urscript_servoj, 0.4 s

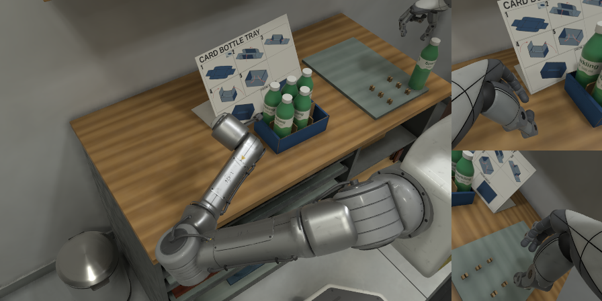R joints 73 104 -84 102 118 -40 -23, 567 -564 276, 1 1 -100, 89 45 1, 46, tips 13 20 134, 26 82 136, 7 83 136, -11 43 71. L joints 35 53 -50 122 34 -59 78, 609 144 141, -1 -42 -91, -100 3 0, 6, tips 17 -35 122, 18 -66 123, 7 -47 80, -11 -43 71. Torso joints 817. Base. Camera -117 688 1115, 54 -37 -75, -56 -83 1
servoj([1.2775, 1.8173, -1.4637, 1.7854, 2.0631, -0.6918, -0.3976]) # right
rq_move(141) # right
set_thumb([0.013, 0.020, 0.134]) # right
set_index([0.026, 0.082, 0.136]) # right
set_middle([0.007, 0.083, 0.136]) # right
set_ring([-0.011, 0.043, 0.071]) # right
servoj([0.6052, 0.9303, -0.8666, 2.1324, 0.5932, -1.0375, 1.3607]) # left
rq_move(240) # left
set_thumb([0.017, -0.035, 0.122]) # left
set_index([0.018, -0.066, 0.123]) # left
set_middle([0.007, -0.047, 0.080]) # left
set_ring([-0.011, -0.043, 0.071]) # left
set_torso([0.817])
set_base([0.000, 0.000, 0.0000])

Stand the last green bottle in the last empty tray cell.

servoj([1.1828, 1.8241, -1.4478, 1.5536, 2.2759, -0.7546, -0.6898]) # right
rq_move(140) # right
set_thumb([0.013, 0.019, 0.134]) # right
set_index([0.026, 0.081, 0.136]) # right
set_middle([0.007, 0.082, 0.136]) # right
set_ring([-0.011, 0.043, 0.070]) # right
set_index([0.018, -0.067, 0.123]) # left
